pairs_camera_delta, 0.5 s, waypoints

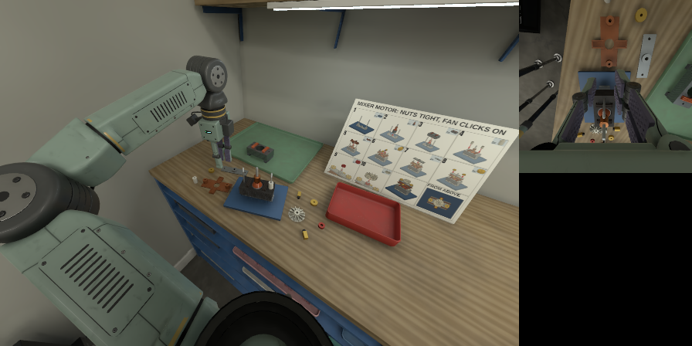R -122 -44 560, -1 74 67, 29 -64 71, 28. Base. Head 3 42. Camera 1349, 0 -74 -67

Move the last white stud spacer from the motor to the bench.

position x=+155 y=+14 z=-54 rotation rx=-0.2 ry=+0.3 rz=-0.2 | base forward=+0 left=+0 turn_left=+0.0
